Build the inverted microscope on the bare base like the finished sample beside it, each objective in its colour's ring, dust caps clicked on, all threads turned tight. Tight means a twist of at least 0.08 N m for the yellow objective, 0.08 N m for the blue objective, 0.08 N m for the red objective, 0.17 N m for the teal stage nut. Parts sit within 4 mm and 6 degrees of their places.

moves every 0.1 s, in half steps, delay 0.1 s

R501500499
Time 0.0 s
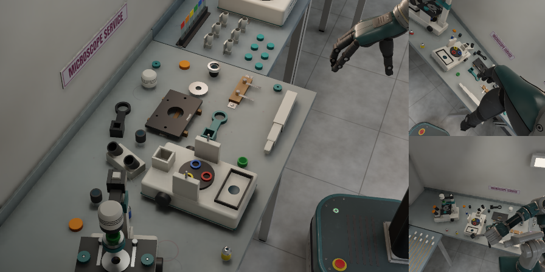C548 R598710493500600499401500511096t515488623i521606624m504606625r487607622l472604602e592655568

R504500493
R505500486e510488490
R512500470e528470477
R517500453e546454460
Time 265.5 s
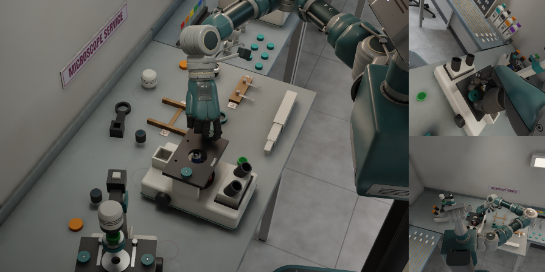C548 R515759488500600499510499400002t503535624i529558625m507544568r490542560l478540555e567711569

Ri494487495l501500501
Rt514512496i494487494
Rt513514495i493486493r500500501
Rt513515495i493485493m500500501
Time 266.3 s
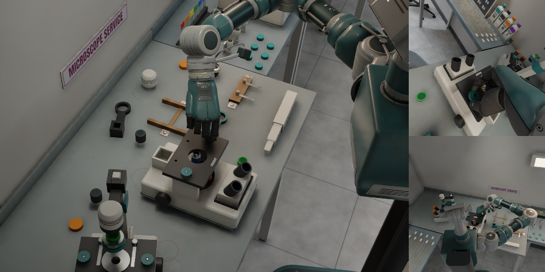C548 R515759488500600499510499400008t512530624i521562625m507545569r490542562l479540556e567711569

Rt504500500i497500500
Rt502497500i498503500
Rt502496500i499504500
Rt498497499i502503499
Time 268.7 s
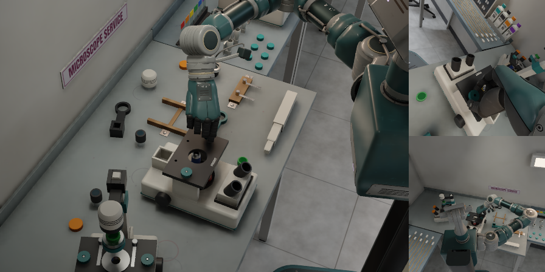C548 R515759488500600499510499400013t518528624i515566625m507545569r490542562l479540556e567711569

Rt488502500i511498500
Rt485506500i514495500
Rt489507500i510493500
Rt498510500i502491499
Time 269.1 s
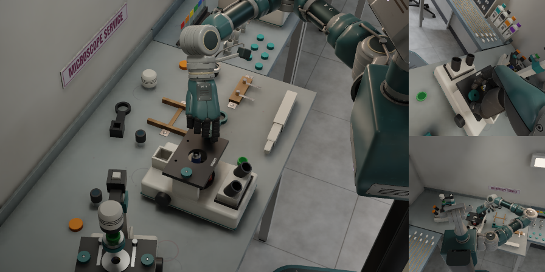C548 R515759488500600499510499400012t506528624i526565625m507545569r490542562l479540556e567711569

Rt508514498i494486496
Rt513517497i492483494
Rt515512498i493486495
hold
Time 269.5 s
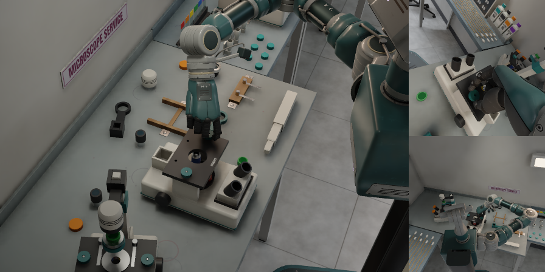C548 R515759488500600499510499400001t504535624i529558625m507545569r490542562l479540556e567711569

Rt514513496i493487494
Rt514514495i493486493
Rt514516494i493485493
Ri493484493
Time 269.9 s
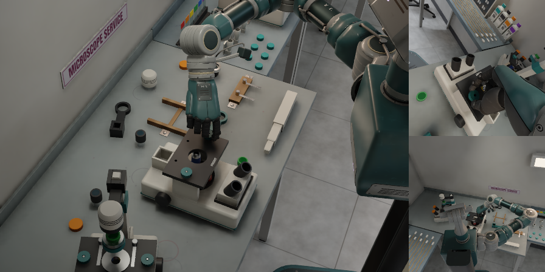C548 R515759488500600499510499400006t509531625i526559625m507545569r490542562l479540556e567711569

Rt511519493
Rt509520493
hold
Rt500500499i498501500
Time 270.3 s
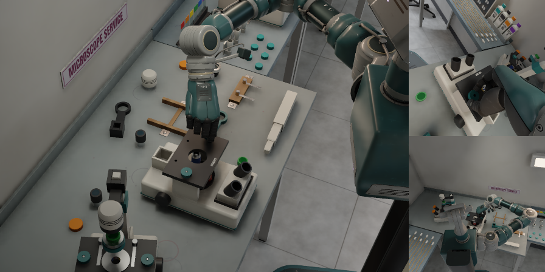C548 R515759488500600499510499400009t518530625i517562625m507545569r490542562l479540556e567711569

Rt500497499i498504500
Rt500496500i499504500
Rt496497500i503503500
Rt490500500i509500500
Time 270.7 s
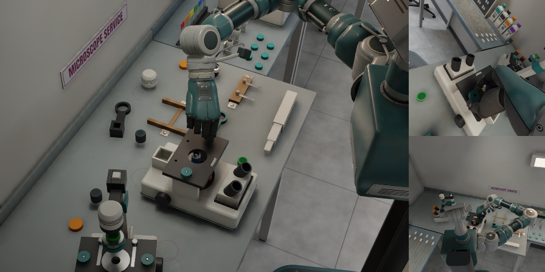C548 R515759488500600499510499400013t519527624i515566625m507545569r490542562l479540556e567711569

Rt485504500i513496500
Rt486506500i512494500
Rt494508500i505492499
Rt505513499i497488497
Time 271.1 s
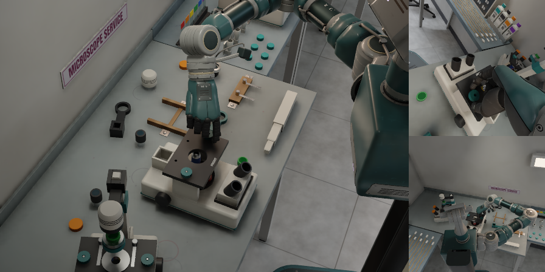C548 R515759488500600499510499400010t503529624i529563625m507545569r490542562l479540556e567711569

Rt512517497i492484495
Rt515512498
hold
Rt514512497i494487494
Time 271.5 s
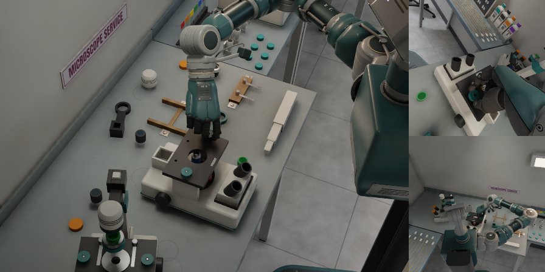C548 R515759488500600499510499400001t505535625i528558625m507545569r490542562l479540556e567711569

Rt513513495i493486493
Rt513515495
Rt513516494i494484493
Rt512518493
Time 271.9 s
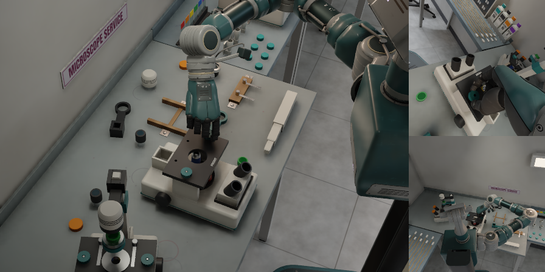C548 R515759488500600499510499400006t509531625i523561625m507545569r490542562l479540556e567711569

Rt511519493
hold
Rt503500500i497500500
Rt502498500i497503500
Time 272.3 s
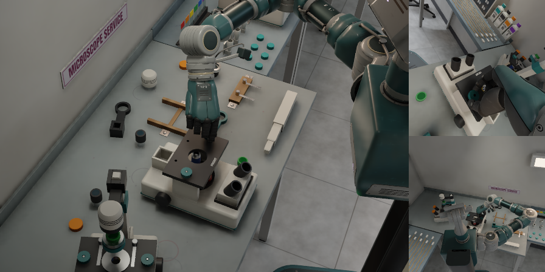C548 R515759488500600499510499400009t516530625i518562625m507545569r490542562l479540556e567711569

Rt502496499i498504499
Rt500497499i501503499
Rt493498500i506501500
Rt487502500i512498500
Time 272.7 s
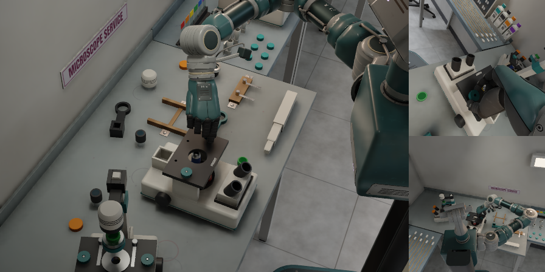C548 R515759488500600499510499400014t518526624i516567625m507545569r490542562l479540556e568711569

Rt485506500i513494500
Rt491508500i509493500
Rt500511499i500490498
Rt509515498i493485496
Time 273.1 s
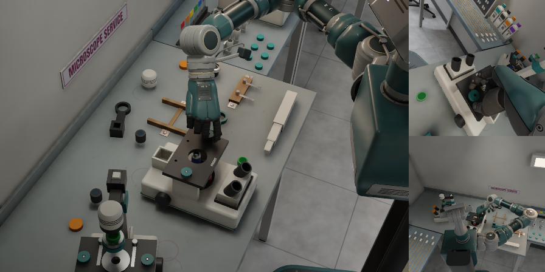C548 R515759488500600499510499400007t502531624i530562625m507545569r490542562l479540556e567711569

Rt513516496i492483494
Rt514511498i493487495
Rt514511498
Rt514512497i493487494
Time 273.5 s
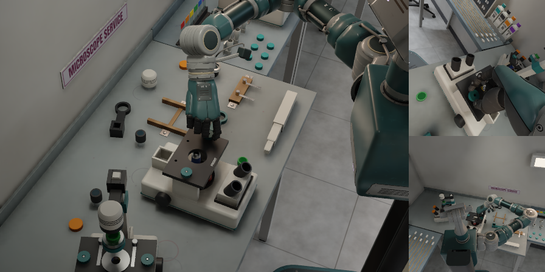C548 R515759488500600499510499400001t505535624i528558625m507545569r490542562l479540556e567711569

Rt514514495i494486493
Rt514516494i494485493
hold
Rt512518493i496483493
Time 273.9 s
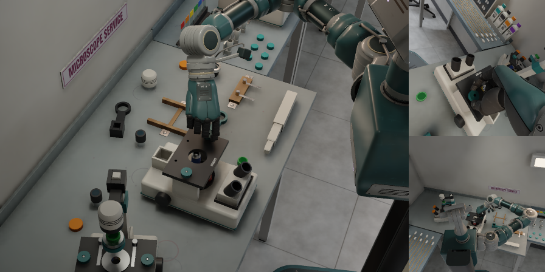C548 R515759488500600499510499400007t510531625i523561625m507545569r490542562l479540556e567711569

Rt510519493
Rt509520493
Rt503499500i497501500
Rt503496500i498504500
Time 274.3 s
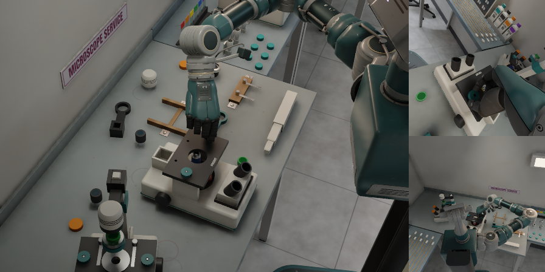C548 R515759488500600499510499400009t516530624i517563625m507545569r490542562l479540556e567711569

Rt502496500i498504500
Rt496497500i504502500
Rt489501500i510499500
Rt485505500i514495500
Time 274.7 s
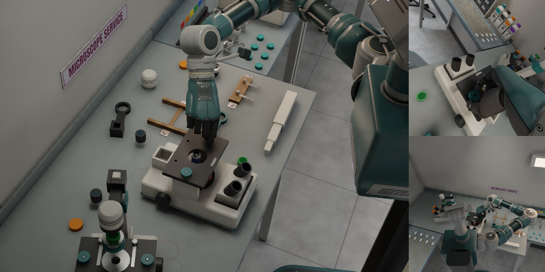C548 R515759488500600499510499400015t517526625i516567625m507545569r490542562l479540556e567711569

Rt487507499i511494499
Rt496509499i503491499
Rt506513498i495487497
Rt513516497i492483495
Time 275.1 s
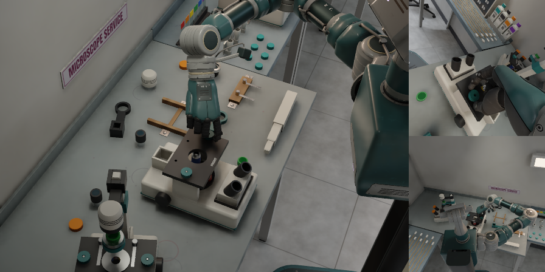C548 R515759488500600499510499400005t502533624i530560625m507545569r490542562l479540556e567711569

Rt515512498i493486495
hold
Rt514512497i493486494
Rt514514496i493486493
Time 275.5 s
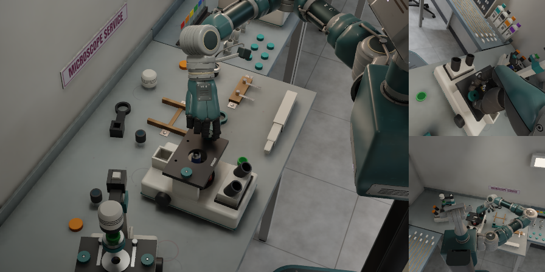C548 R515759488500600499510499400003t506534625i528558625m507545569r490542562l479540556e567711569

Rt514515495i493485493
Rt514517494
Rt513518493i495483493
Rt512519493
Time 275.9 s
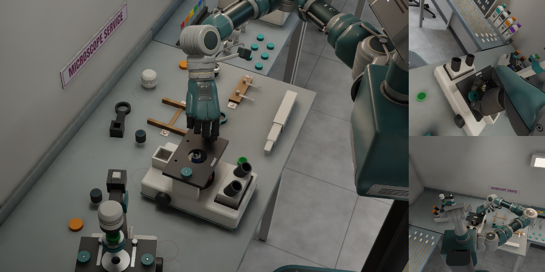C548 R515759488500600499510499400007t510531625i522562625m507545569r490542562l479540556e567711569

hold
R501500499t504500500i498500500
Rt503498500i499502500
Rt502496499i499503499
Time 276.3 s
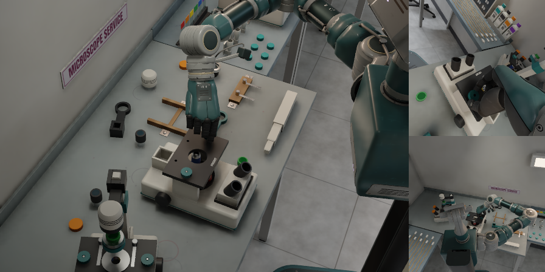C548 R515759488500600499510499400010t517529625i516564625m507545569r490542562l479540556e567711569

Rt498497499i501502499
Rt491499500i507500500
Rt486503500i513497500
Rt486507500i514494500
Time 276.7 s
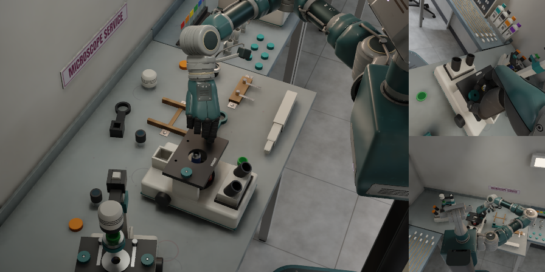C548 R515760488500600499510499400015t515526624i518567625m507545569r490542562l479540556e567711569

Rt492508499i507493499
Rt502512499i498489498
Rt511515498i493484496
Rt513516497i492483494
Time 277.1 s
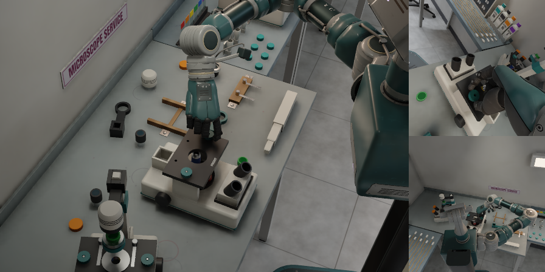C548 R515759488500600499510499400003t502534624i530559624m507545569r490542562l479540556e567711569

Rt515512498i493486495
Rt514512497i492487494
Rt514513496
Rt513515495
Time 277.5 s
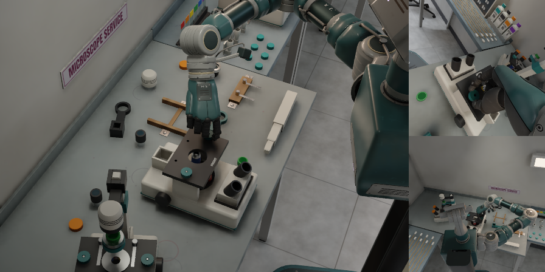C548 R515759488500600499510499400004t506533625i527559625m507545569r490542562l479540556e567711569

Rt512517494i494484493
Rt512519493
hold
Rt508520493i499481493
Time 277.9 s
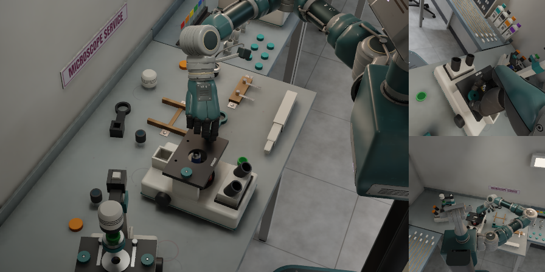C548 R515759488500600499510499400009t514530625i520562626m507545569r490542562l479540556e567711569

R504500498
Rt501499499i498502499
Rt500496499i499505499
Rt498496499
